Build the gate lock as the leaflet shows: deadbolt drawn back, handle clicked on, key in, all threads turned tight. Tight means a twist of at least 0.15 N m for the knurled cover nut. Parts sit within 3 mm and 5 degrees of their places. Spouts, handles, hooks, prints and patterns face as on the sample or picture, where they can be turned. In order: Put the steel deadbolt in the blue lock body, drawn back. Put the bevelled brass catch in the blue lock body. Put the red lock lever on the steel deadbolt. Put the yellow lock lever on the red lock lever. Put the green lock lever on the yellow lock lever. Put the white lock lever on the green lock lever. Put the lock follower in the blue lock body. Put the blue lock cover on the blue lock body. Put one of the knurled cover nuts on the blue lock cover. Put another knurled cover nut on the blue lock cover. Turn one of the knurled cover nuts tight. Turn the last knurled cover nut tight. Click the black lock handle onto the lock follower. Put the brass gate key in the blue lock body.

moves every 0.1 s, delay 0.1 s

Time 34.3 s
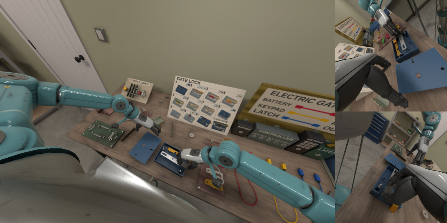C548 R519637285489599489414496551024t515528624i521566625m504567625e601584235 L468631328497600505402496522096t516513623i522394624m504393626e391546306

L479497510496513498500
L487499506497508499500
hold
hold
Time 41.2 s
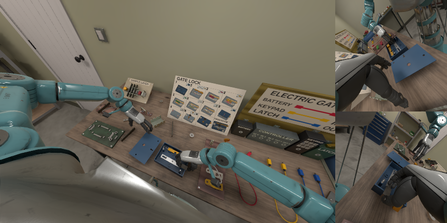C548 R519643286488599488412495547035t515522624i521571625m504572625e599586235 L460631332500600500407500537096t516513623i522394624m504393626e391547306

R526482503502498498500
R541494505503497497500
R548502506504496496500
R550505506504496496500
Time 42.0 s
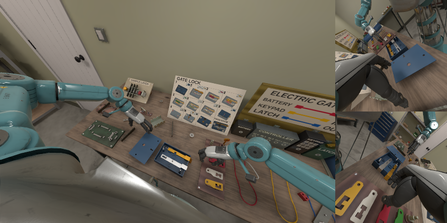C548 R552638290497600497408499539035t515522624i521571625m504572625e614574225 L460630332500600500407500537096t516513623i522394624m504393626e391547306

R524509503502498498500
R513508502
hold
R501501500500500499500
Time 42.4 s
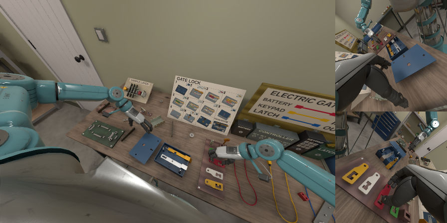C548 R561641291499600500407499537035t515522624i521571625m504572625e614574224 L460630332500600500407500537096t516513623i522394624m504393626e391547306

hold
hold
hold
hold
hold
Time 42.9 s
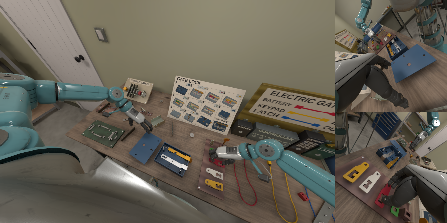C548 R561641291500600500407500537035t515522624i521571625m504572625e614574224 L460630332500600500407500537096t516513623i522394624m504393626e391547306

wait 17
Rt500499500i500501500m500501500
R500501500t500493500i500507500m500507500
Rt500488500i500513500m500512500
R500502500t500484500i500517500m500517500
Rt500482500i500518500m501518500
R500501500t500482500i500516500m501517499
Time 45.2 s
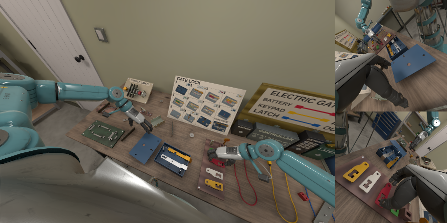C548 R561641291500600500407500537062t515509624i521586625m504586626e614574224 L460630332500600500407500537096t516513623i522394624m504393626e391547306

R500501500t500488500i500511500m500511500
R500502500
R500502500m500502500
R499505501
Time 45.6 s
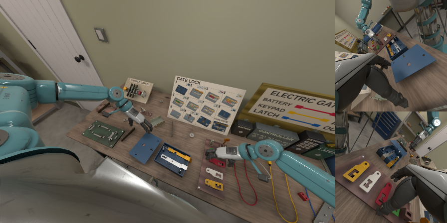C548 R561642291500600500407500537091t515494624i521600625m504600626e614574224 L460630332500600500407500537096t516513623i522394624m504393626e391547306

R499509501501500500500
R499511501
R500510500
R500506500
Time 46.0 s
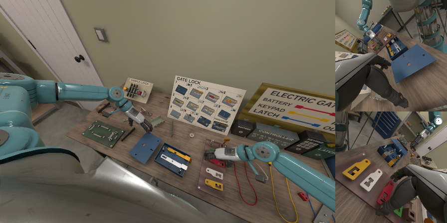C548 R561645292500600501407500537091t515494624i521600625m504600625e613576224 L460630332500600500407500537096t516513623i522394624m504393626e391547306

hold
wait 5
Rt500506500i500495500m500495500
hold
Ri500495500m500495500
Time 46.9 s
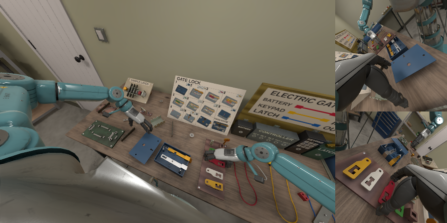C548 R561646292500600501407500537089t515495624i521599625m504599625e613577224 L460630332500600500407500537096t516513623i522394624m504393626e391547306

Rt500505500i500495500m500495500
Rt500505500i500495500m500495500
Rt500505500i500495500m500495500
Rt500501500i500499500m500499500
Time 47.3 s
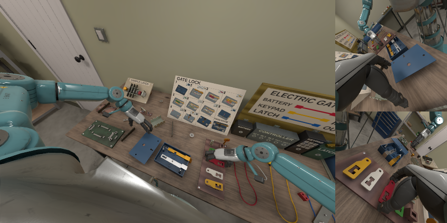C548 R561646292500600501407500537076t515502624i521592625m504593625e613577224 L460630332500600500407500537096t516513623i522394624m504393626e391547306

Rt500506500i500498500m500499500
Rt500511501i500495501m500497500
Rt500514501i500493501m500496500
R500496500
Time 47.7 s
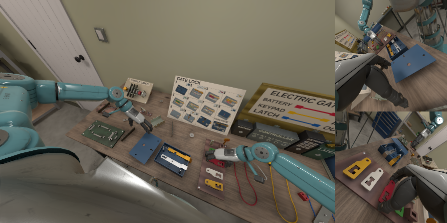C548 R561646292500600501407500537074t515503624i521591625m504592625e613577224 L460630332500600500407500537096t516513623i522394624m504393626e391547306

R500491500t500512500i499493500m500493500
R493485501e504492503
R480481501500501500500
R467484501500502500500
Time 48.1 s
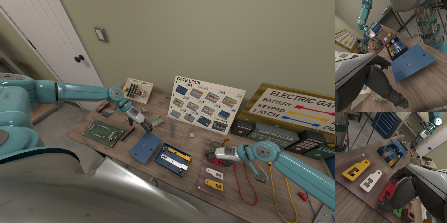C548 R560643292500600501407500537071t515505625i521588626m503593625e613575224 L460630332500600500407500537096t516513623i522394624m504393626e391547306

R456490502500503500500
R449495502500503501500
R447497502500503501500
R447497501500503500500
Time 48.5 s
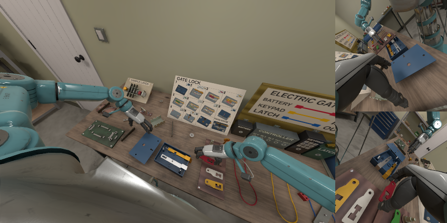C548 R543638292500600501408500540071t515504625i521588626m503592625e610576230 L460630332500600500407500537096t516513623i522394624m504393626e391547306

R448497502500503500500
R448497502500503500500
R448497502500503500500
R451499501500503500500
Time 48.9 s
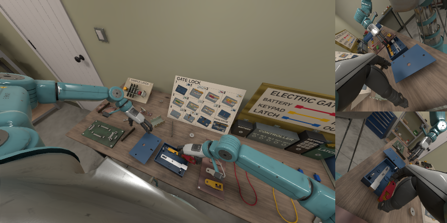C548 R521637293500600500410500544071t515504625i521588626m503592625e599582239 L460630332500600500407500537096t516513623i522394624m504393626e391547306

R456503501500503500500
R467508501t499512500m502493500
R483511501
R495511500
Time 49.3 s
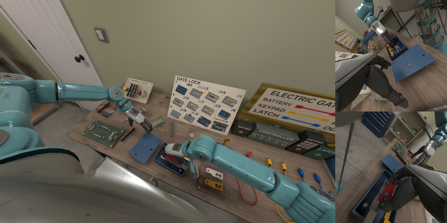C548 R502639294500600500412500547071t515504625i521588626m504592626e585588246 L460630332500600500407500537096t516513623i522394624m504393626e391547306

hold
hold
R500500500
hold
hold
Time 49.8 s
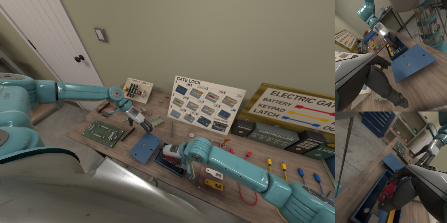C548 R502641294500600500412500547071t515505625i521588626m504592626e584589245 L460630332500600500407500537096t516513623i522394624m504393626e391547306

R500500500
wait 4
R500503499501497500500
R500506499501495501500e502496502
R501508499501496501500
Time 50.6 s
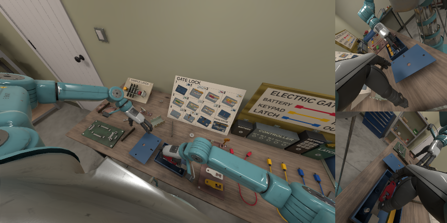C548 R502642293500600501411500545071t515505625i521588626m504592626e584589245 L460630332500600500407500537096t516513623i522394624m504393626e391547305

R501508500500498500500
R500510499
R500509500
R500506500
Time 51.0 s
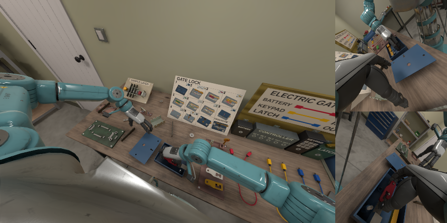C548 R502646293500600501409499542071t515505625i521588626m504592626e584588245 L460631332500600500407500537096t516513623i522394624m504393626e391547306

hold
R500501500
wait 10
Rt500510500i499496500m500494500
Rt500504500i500498500m500498500
Rt500499500i500501500m500501500
Rt500499500
Rt500498500i500502500m500502500
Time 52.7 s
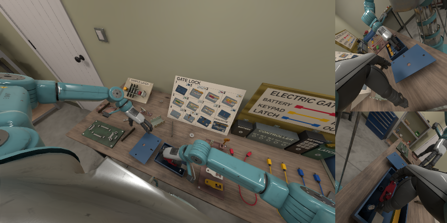C548 R502647293499600501409499542072t515503625i521589626m504593625e584589245 L460631332500600500407500537096t516513623i522394624m504393626e391547306

Rt500498500i500502500m500503500
Rt500495500i500505500m500505500
Rt500494500i500508500m500508500
Rt500495500m500508500
